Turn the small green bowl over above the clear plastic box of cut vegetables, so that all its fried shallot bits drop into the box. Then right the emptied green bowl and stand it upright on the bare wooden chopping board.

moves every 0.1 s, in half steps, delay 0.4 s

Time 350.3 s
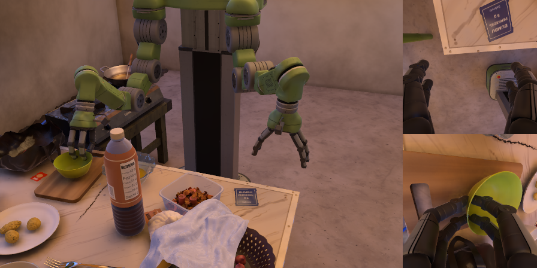C529 R393673521489589456483454413000t518493646i518507645m482507646r482493646e421662609 L552657495496600499409497542126t518574647i518426647m482426647r482574647e543622567

Rt500498500i500502500m500502500r500498500
Rt500494500i500506500m500506500r500493500
Rt500494500i500507500m500507500
Ri500505501m500505501
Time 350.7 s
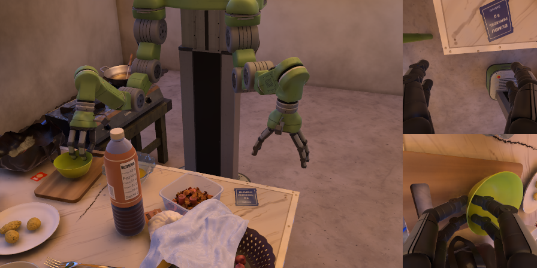C529 R393673521489589456483454413002t518491646i518509646m482509646r482491647e422662609 L552657495496600499409497542126t518574647i518426647m482426647r482574647e543622567

Rt500498501
R500496504t500496501i500503501m500503500r500497500
R501486508t500495501i500504500m500504500r500496500
R504472516t500497500i500502500m500502500r500498500
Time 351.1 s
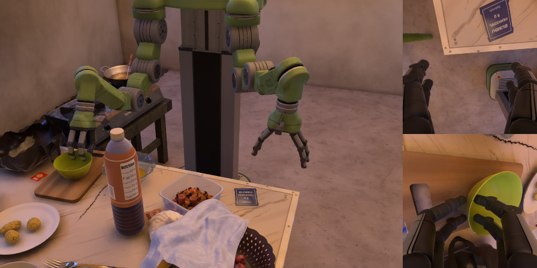C529 R393673521489589456483454413014t518485646i518515646m482515646r482485647e422662609 L552657495496600499409497542126t518574647i518426647m482426647r482574647e543622567

R506448528t500494500i500506500m500507500r500493500
R508426538t500498500i500502500m500502500r500498500
R512412547t500493500i500507500m500507500r500493500
R514410553t500498500i500502500m500502500r500498500
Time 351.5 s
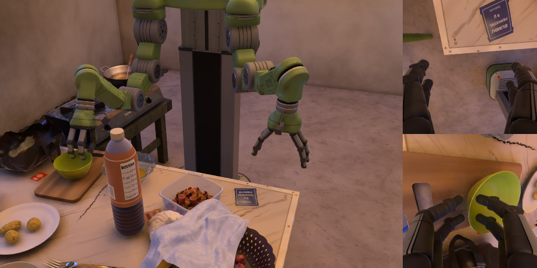C529 R394670523489589456483454413022t518481647i518519647m482518647r482482647e422661609 L552657495496600499409497542126t518574647i518426647m482426647r482574647e543622567

R513418557t500493500i500507500m500507500r500493500
R514428559t500490500i500511500m500511500r500489500
R510448550t500485500i500516500m500516500r500484500
R507468536t500483500i500518500m500518500r500482500
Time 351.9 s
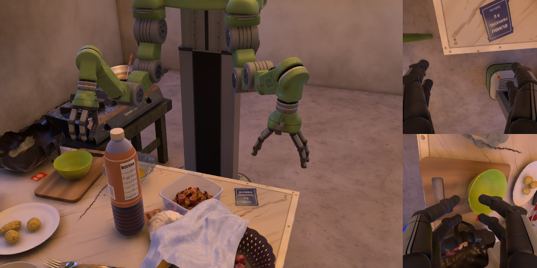C529 R396654532489589455483454413032t518475647i518524647m482524647r482476647e422653610 L552657495496600499409497542126t518574647i518426647m482426647r482574647e543622567

R503486518t500482500i500519500m500519500r500481500
Rt500482500i500519500m500519500r500481500
Rt500482499i500519499m500519499r500481499
Rt500483499i500519499m500519499r500482499
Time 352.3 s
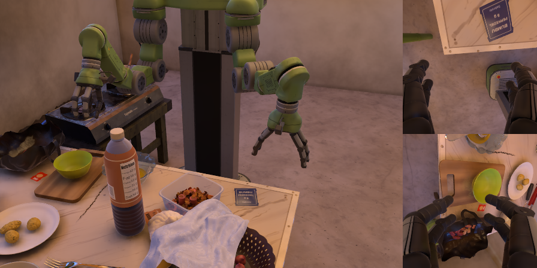C529 R399642542489589455483454413061t518461647i518538647m482538647r482462647e424644617 L552657495496600499409497542126t518574647i518426647m482426647r482574647e543622567

Rt500485500i500518499m500518499r500482499
Rt500489500i500513500m500513500r500487500
Rt500494500
Rt500496499
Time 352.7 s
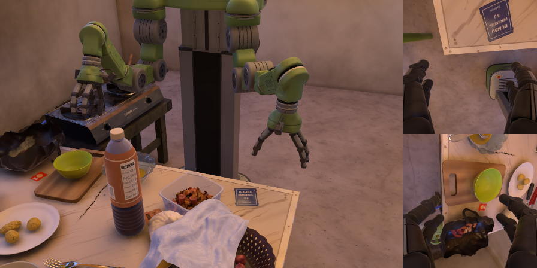C529 R399642542489589456483454413101t518441647i518558647m482558647r482442647e424644618 L552657495496600499409497542126t518574647i518426647m482426647r482574647e543622567

Rt500498500
hold
hold
Rt500501500
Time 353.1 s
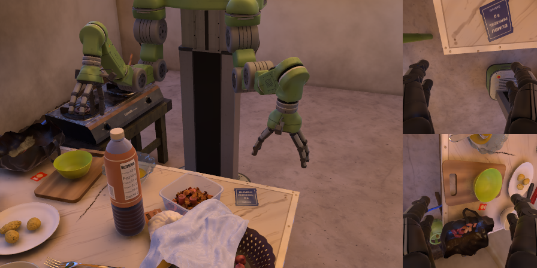C529 R399642542489589456483454413126t518427646i518574647m482574647r482426647e424644618 L552657495496600499409497542126t518574647i518426647m482426647r482574647e543622567

hold
hold
hold
hold
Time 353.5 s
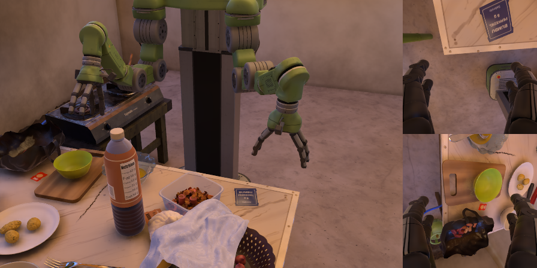C529 R399642542489589456483454413126t518426647i518574647m482574647r482426647e424644618 L552657495496600499409497542126t518574647i518426647m482426647r482574647e543622567

hold
hold
hold
hold
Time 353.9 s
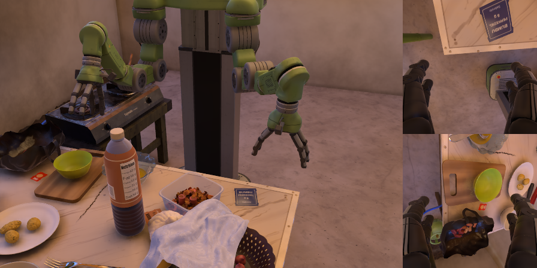C529 R399642542489589456483454413126t518426646i518574647m482574647r482426647e424644618 L552657495496600499409497542126t518574647i518426647m482426647r482574647e543622567

hold
hold
hold
hold
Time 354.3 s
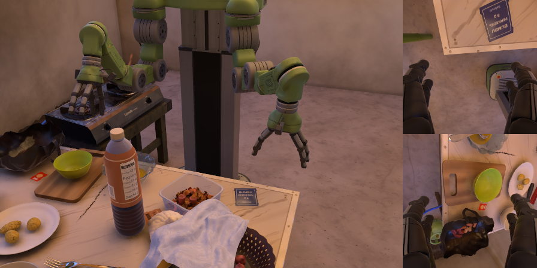C529 R399642542489589456483454413126t518426646i518574647m482574647r482426647e424644618 L552657495496600499409497542126t518574647i518426647m482426647r482574647e543622567

done
